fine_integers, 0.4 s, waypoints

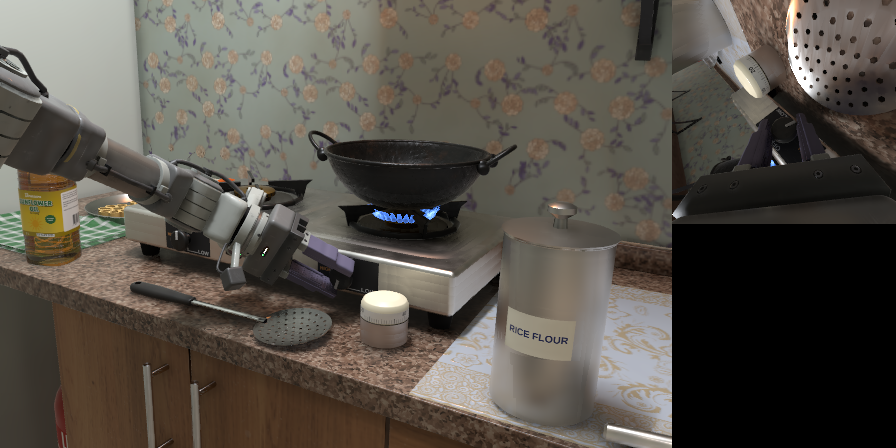R 716 128 902, 50 -72 -48, 2 57 -82, 36. Camera 16 -292 1201, 83 50 -26, 52 -85 2
71633,12794,90197,-3122,23439,-12349,3556

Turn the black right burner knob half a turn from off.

71608,12595,90011,-4171,21944,-15382,120
